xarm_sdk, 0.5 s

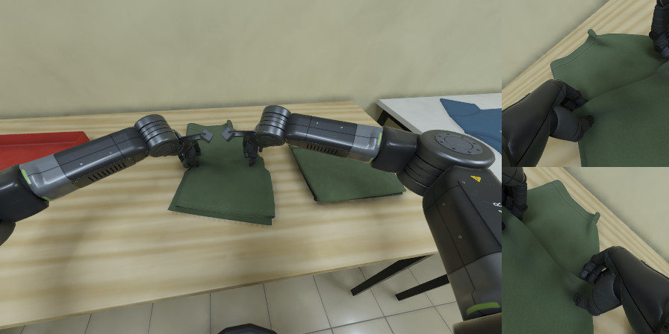R 624 -90 30, 2 6 -100, 100 9 2, 27, tips 15 26 124, 21 68 125, 4 68 125, -13 69 122, -28 70 109. L 634 86 19, 1 -10 -99, -100 9 -2, 2, tips 18 -43 122, 21 -61 126, 4 -60 125, -12 -55 121, -28 -55 109. Base. Head -9 36. Camera 166 -14 461, 69 -12 -71, -15 -99 3
right.set_servo_cartesian([624.0, -89.6, 30.4, 178.8, -3.1, 95.4])
right.set_gripper_position(242)
right.move_thumb(15.1, 25.6, 124.4)
right.move_index(21.0, 67.8, 125.3)
right.move_middle(4.0, 68.1, 125.5)
right.move_ring(-12.7, 68.6, 122.0)
right.move_little(-27.8, 70.4, 109.2)
left.set_servo_cartesian([633.8, 85.7, 18.7, -178.8, -5.9, -95.3])
left.set_gripper_position(20)
left.move_thumb(17.7, -43.2, 121.5)
left.move_index(21.5, -61.2, 125.8)
left.move_middle(3.6, -59.9, 124.7)
left.move_ring(-12.1, -55.5, 120.7)
left.move_little(-27.8, -55.2, 109.1)
base.move(0.0, 0.0, 0.0)
head.move(-8.6, 35.6)

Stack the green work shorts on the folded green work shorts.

right.set_servo_cartesian([618.5, -89.0, 32.0, 178.6, -1.6, 94.2])
right.set_gripper_position(350)
right.move_thumb(15.0, 17.9, 124.3)
right.move_index(21.0, 75.8, 125.3)
right.move_middle(4.0, 76.1, 125.4)
right.move_ring(-12.7, 76.7, 122.0)
right.move_little(-27.9, 78.3, 109.3)
left.set_servo_cartesian([633.4, 87.0, 15.1, -179.1, -5.8, -95.1])
left.set_gripper_position(0)
left.move_thumb(21.3, -75.6, 102.2)
left.move_index(19.6, -35.5, 114.5)
left.move_middle(4.4, -48.1, 119.6)
left.move_ring(-11.7, -51.8, 119.1)
left.move_little(-27.8, -55.1, 109.1)
base.move(0.0, -0.1, 0.0)
